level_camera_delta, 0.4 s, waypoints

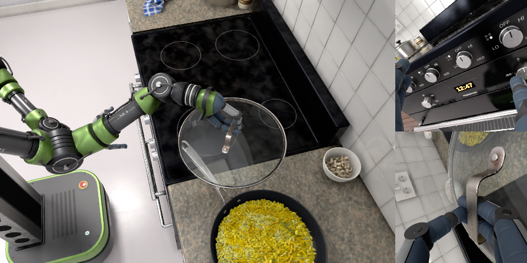R 120 768 519, 76 57 -30, -53 82 21, 0, tips 0 3 140, 12 4 145, -12 4 145. L -300 1030 690, 88 8 46, 33 61 -72, 126, tips 0 75 145, 12 -73 147, -12 -74 146. Camera 1901, 0 84 55, 100 -1 0

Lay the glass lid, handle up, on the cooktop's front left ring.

R452502651500467500500t500512492i500483491m500483491 L500500500t500500500i500500500m500500500
